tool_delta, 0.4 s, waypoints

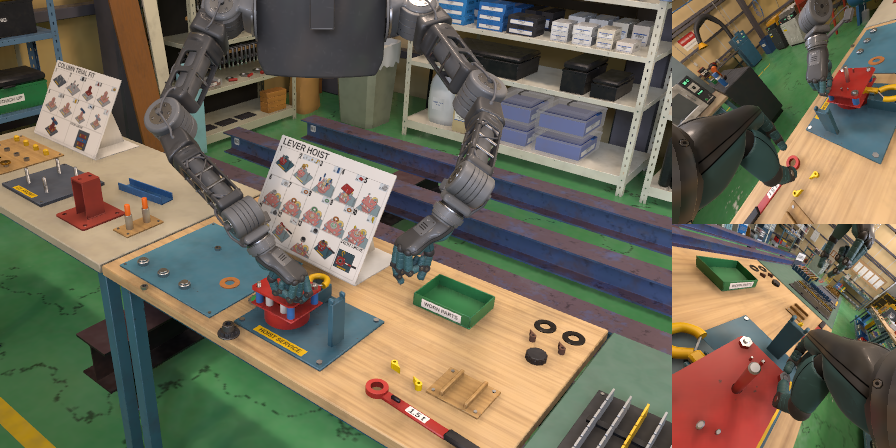R -84 860 1264, 0 100 0, 90 0 -44, 4, tips 18 33 105, 18 61 108, 6 44 65, -10 42 57. L 168 732 1177, 0 100 1, 93 -1 37, 17, tips 15 -25 125, 15 -70 125, 6 -43 74, -10 -40 66. Base. Camera 947, 1 46 89, 100 -2 0

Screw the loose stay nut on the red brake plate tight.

R501498501500500569496t500506498i502491495m500501499r500501498 L500500500t500500500i500501500m500500500r500500500 B500500500
